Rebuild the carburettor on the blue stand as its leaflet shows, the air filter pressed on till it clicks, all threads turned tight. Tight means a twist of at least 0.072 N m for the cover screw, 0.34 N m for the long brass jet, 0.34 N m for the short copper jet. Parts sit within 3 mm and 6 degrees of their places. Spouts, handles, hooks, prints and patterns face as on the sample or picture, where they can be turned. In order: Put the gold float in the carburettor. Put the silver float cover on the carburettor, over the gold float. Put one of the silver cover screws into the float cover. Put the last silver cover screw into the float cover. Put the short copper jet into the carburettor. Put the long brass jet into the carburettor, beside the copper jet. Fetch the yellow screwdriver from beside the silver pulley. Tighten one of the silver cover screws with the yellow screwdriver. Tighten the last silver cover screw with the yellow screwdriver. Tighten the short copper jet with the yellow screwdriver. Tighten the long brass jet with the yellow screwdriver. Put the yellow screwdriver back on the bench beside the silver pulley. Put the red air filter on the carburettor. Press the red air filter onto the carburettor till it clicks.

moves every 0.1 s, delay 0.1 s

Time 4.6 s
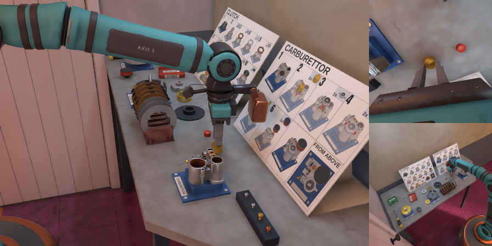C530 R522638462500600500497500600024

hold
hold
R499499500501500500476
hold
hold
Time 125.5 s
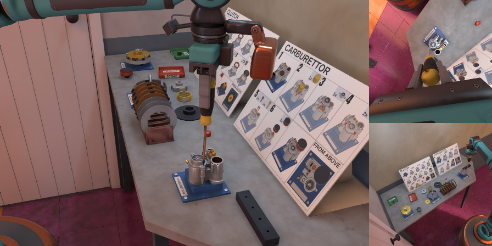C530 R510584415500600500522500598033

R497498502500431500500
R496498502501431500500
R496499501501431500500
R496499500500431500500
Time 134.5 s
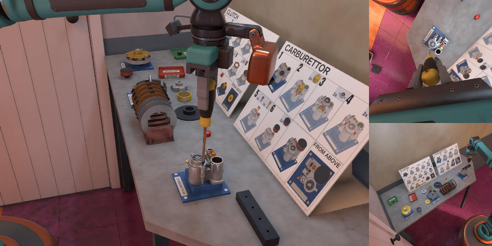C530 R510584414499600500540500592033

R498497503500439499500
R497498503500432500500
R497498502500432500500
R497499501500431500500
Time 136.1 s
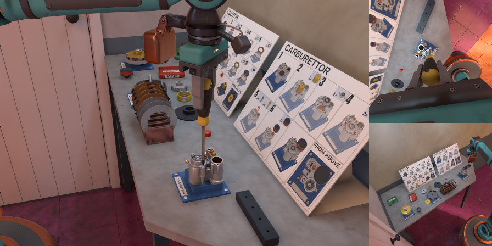C530 R508584414500600501454501411033

R499502500
R499503501
hold
R499501501
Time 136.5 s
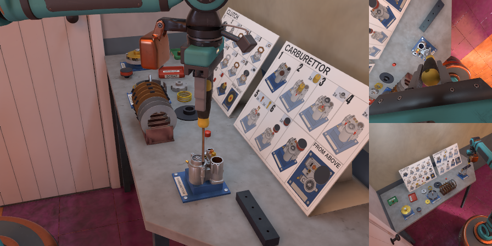C530 R508585414500600500466500406033

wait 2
R499501501500523500500
R499501502500545500500
R499501502500564500500
R499501502500569500500
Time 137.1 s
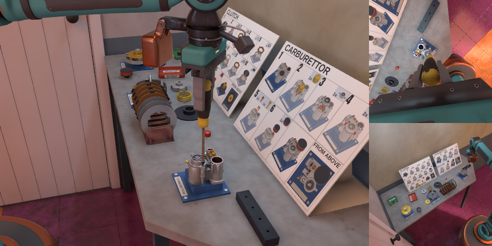C530 R508585414500600500456500410033

R499501502500570500500
R500501502500571500500
R500501502500571500500
R500501502500571500500
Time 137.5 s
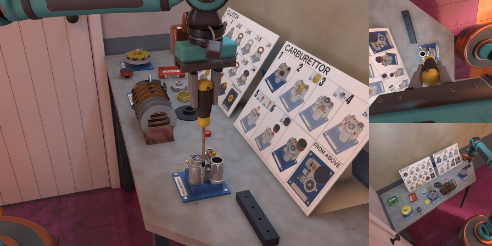C530 R508585415500600500403500477033

R500501502500570499500
R500501502500570499500
R501501501500570500500
R501501501500571500500
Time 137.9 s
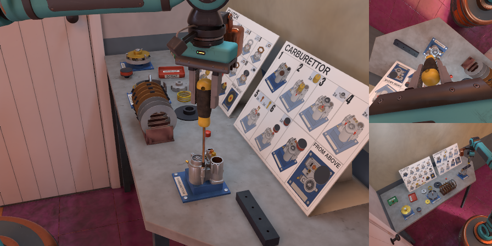C530 R509585415500600500417500555033

R501500500500571500500
R501500500500571499500
R500500500500570499500
R500499500500566499500
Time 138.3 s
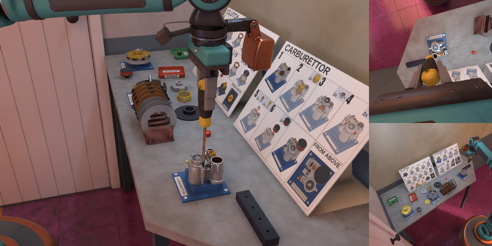C530 R510585415499600500483500599033

R500497500500546500500
R500494501500520500500
R499494501500484500500
R498495502500456499500
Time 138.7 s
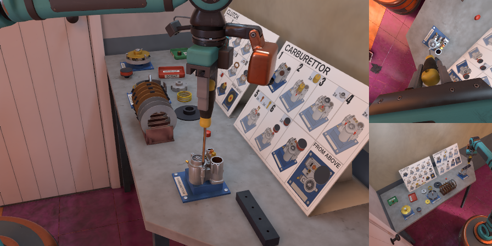C530 R510585414499600500541500591033

R497497502500438499500
R497498502500432499500
R497498502500432500500
R497498502500432500500
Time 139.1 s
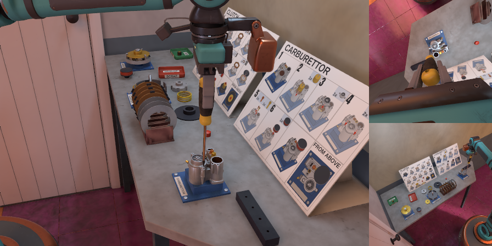C530 R510584415500600500483500599033

R497499501501432500500
R497499501501431500500
R497499500500431500500
R497499500500431500500
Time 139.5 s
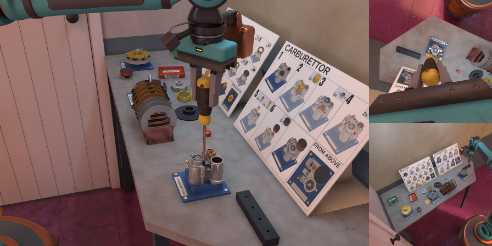C530 R509584415500600500418500557033

R497499499500431500500
R497499499500431500500
R498498498500431500500
R498498499500431500500
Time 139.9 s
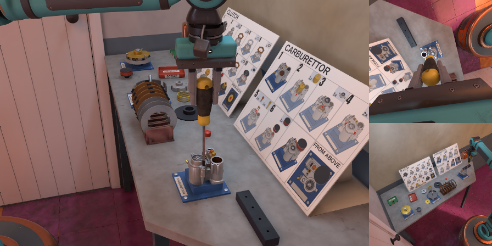C530 R508584415500600500402500480033

R499498498500431500500
R499499499499435500500
R499500499499453500500
R499501500
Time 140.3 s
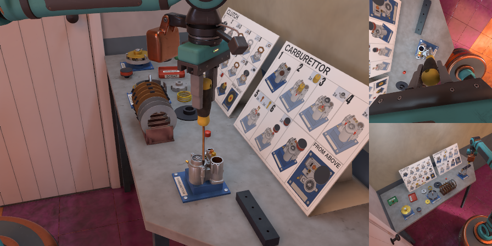C530 R508584414500600501446501416033

R499502500500492500500
R499503501
hold
hold
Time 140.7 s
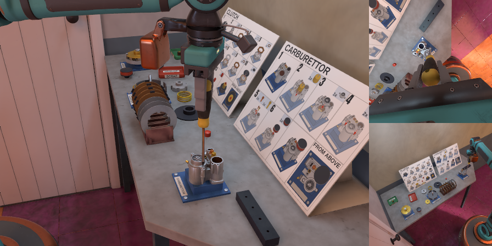C530 R508585414500600500465500406033

R499501501500500500500
hold
hold
R499501501500521500500
R499501502500543500500
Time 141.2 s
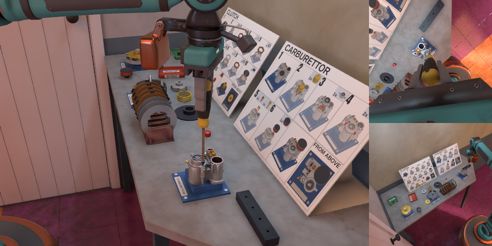C530 R508585414500600500465500406033

R499501502500561500500
R499501502500566500500
R499501502500566500500
R499502502500566500500
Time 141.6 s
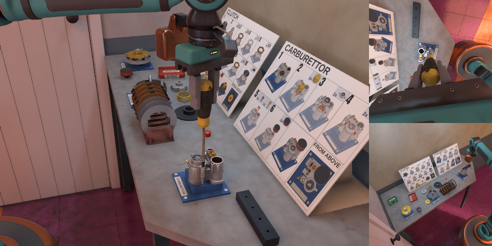C530 R508585414500600500415500447033

R500502502500566500500
R500502502500567500500
R500502502500567500500
R500502502500567500500
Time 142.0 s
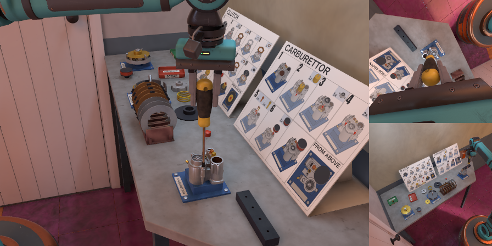C530 R509585415500600500401500510033

R500502502500567500500
R501502501501567500500
R501502501501567500500
R501502500501566499500
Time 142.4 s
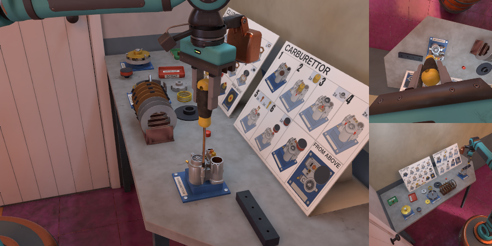C530 R509585415499600500444500583033

R500502500500566499500
R500502500500565499500
R500502500500561500500
R500502500500555500500
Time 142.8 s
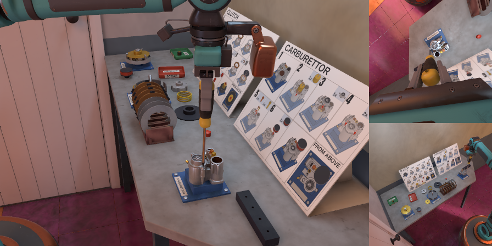C530 R510585414500600500516500599033

R500502500500547500500
R500502500500541499500
R500502500500536499500
R499502500500534499500
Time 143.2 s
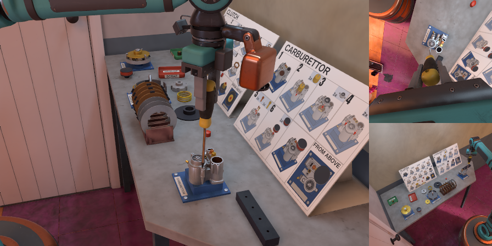C530 R510585414499600500564501577033

R499502500500532499500
R499502500500531499500
R499502500500531499500
R500502500500530500500
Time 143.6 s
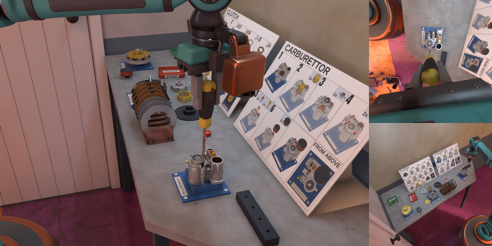C530 R510585414499600500587501549033

R499502500500525500500
R499498501500496500500
hold
hold
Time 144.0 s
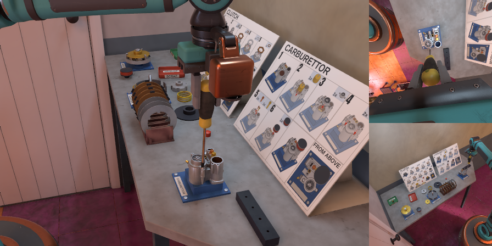C530 R510585414499600500594501534033

hold
hold
R498496500500499499500
R497493500500498498500
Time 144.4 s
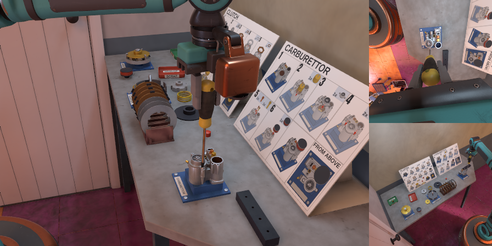C530 R510585414499600500591501540033

R497488500500492498500
R497483503500484499500
R493482513500478499500
R488481526500476499500
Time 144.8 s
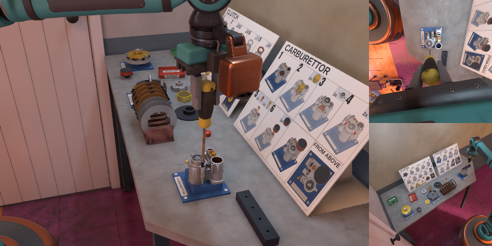C530 R510584414500600500587500550033

R484491536500476499500
R486500538500475500500
R489502527500467500500
R494501515500458500500
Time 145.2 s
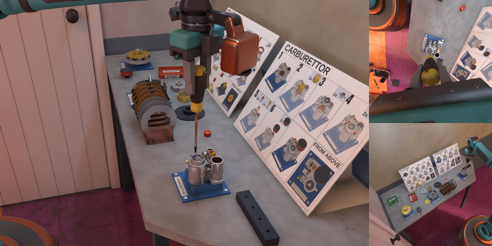C530 R505581425501600500569500573033

R497501505500451500500
R498500502500449500500
R498500502500448500500
R497499501500448500500
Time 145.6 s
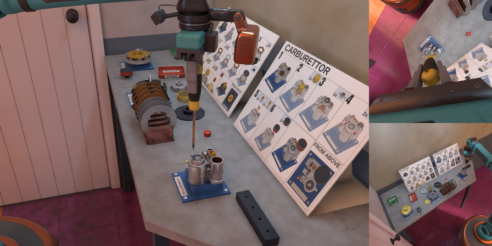C530 R504582427501600500520500598033

R498500501500448500500
R498500501500448500500
R498500501500448500500
R497500500500448500500
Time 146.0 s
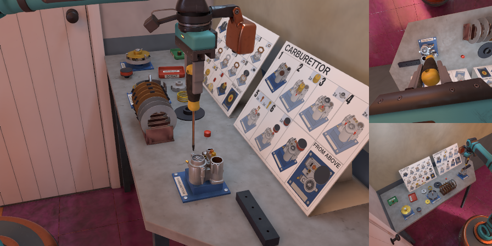C530 R504582427501600500460500592033

R497500500500448500500
R497500500500448500500
R497499500500447500500
R498499500500447500500
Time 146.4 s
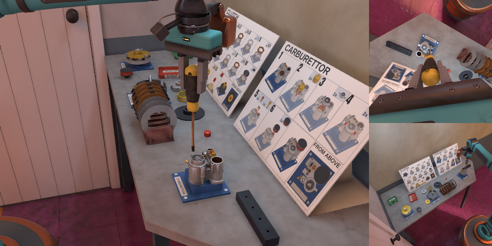C530 R503583427500600500415500553033

R498499499500447500500
R498500499499448500500
R498500499499448500500
R498500499499448500500
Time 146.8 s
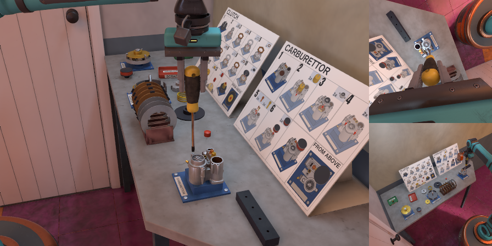C530 R503583427500600500400500494033

R498499499500448500500
R499500499500448500500
R499500499500448500500
R499500499500450500500
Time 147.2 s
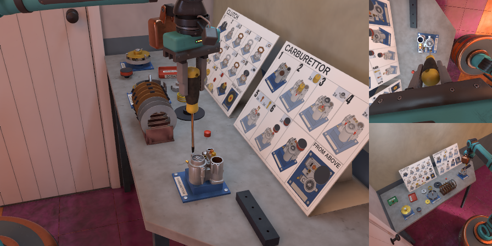C530 R503583427501600500422501438033

R499500499499464500500
R499500500
R499502500
R499503501500499500500
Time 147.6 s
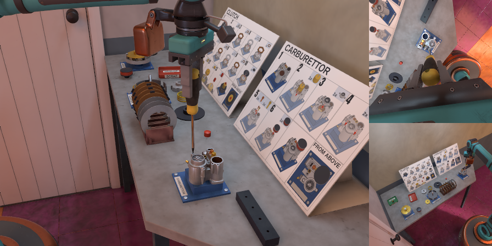C530 R503584426501600500452500413033

R499503500
hold
hold
R499499501
R499496501
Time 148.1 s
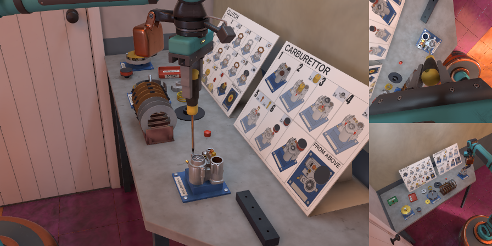C530 R503584426501600500452500412033

hold
R498497501
R498501500
R498504501
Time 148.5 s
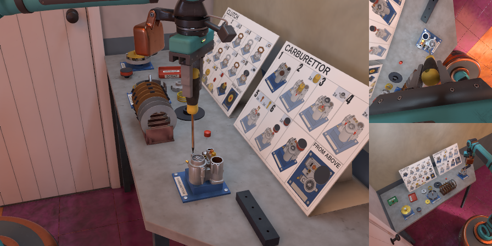C530 R503584426500600500452500412033

hold
hold
R499501500
hold
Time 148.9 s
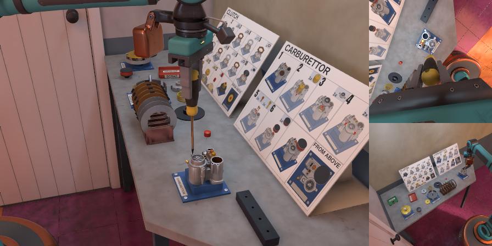C530 R502585426501600500452500412033

hold
R499501501500522500500
R499501502500545500500
R499501502501564500500
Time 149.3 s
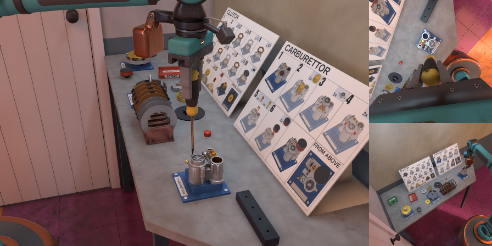C530 R502585426501600500449500414033

R499501502501569500500
R500501502501570500500
R500501502501570500500
R500501502501570500500
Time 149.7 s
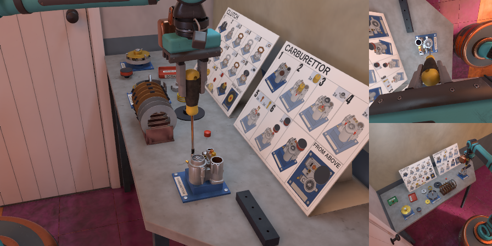C530 R502585427501600500404501473033

R500501501501570500500
R500501501501570500500
R501501501501570500500
R501501501500570500500
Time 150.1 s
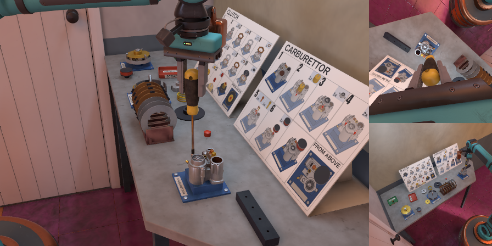C530 R503585427500600500414500551033

R500500501500570500500
R500500500500571500500
R500500500501571499500
R500500499501571499500
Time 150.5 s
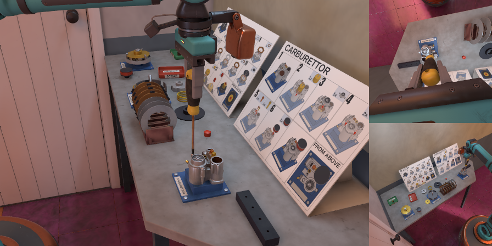C530 R504585427500600500477500597033

R500499499500566500500
R500496500500546500500
R499494500500519500500
R498493501500483500500
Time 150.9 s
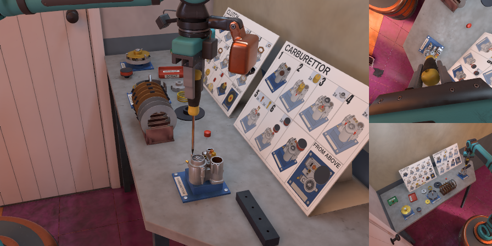C530 R504585427500600500545500589033

R498495501500456499500
R498497502500439500500
R498499502500433500500
R497498502500432500500
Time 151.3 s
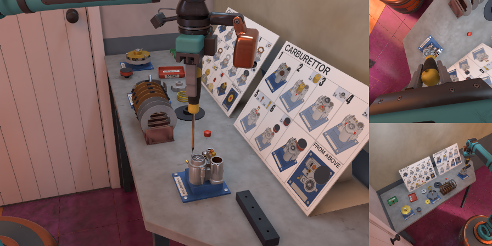C530 R504583427500600500528500596033

R497499501500431500500
R497498500500431499500
R498499500500431500500
R498499500500431500500
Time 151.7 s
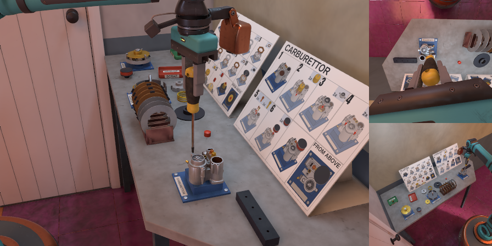C530 R503583427500600500442500582033

R498499500500431500500
R497499499500431500500
R497498499500431500500
R498498499499431500500
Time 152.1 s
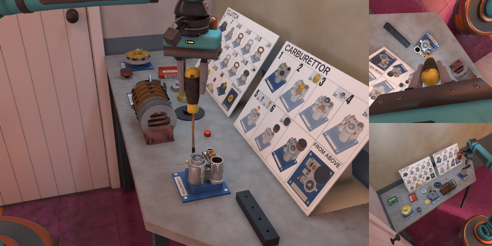C530 R503584427501600500401501515033

R499499499499431500500
R499499499499431500500
R499499498499435500500
R499500499500454500500
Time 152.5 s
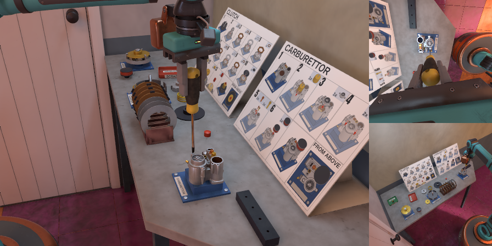C530 R503584427501600500421501439033

R499501500500475500500
R499502500
R499503500
hold
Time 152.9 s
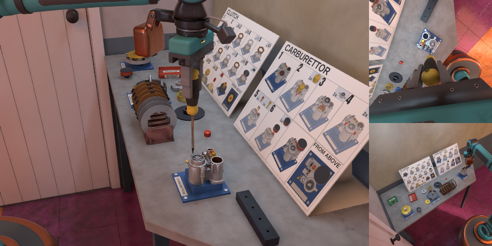C530 R503584426500600500452501412033

hold
R499501501
hold
hold
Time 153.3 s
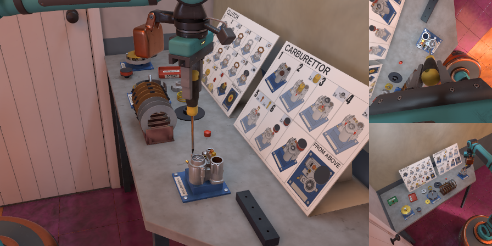C530 R503585426501600500452501412033

R499501501500523500500
R499501501500545500500
R499501502500564500500
R499501502500569500500
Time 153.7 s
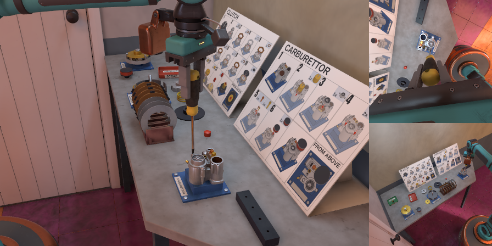C530 R503585427501600500429500430033

R499501502501570500500
R499501502501570500500
R500501501501571500500
R500501502501571500500
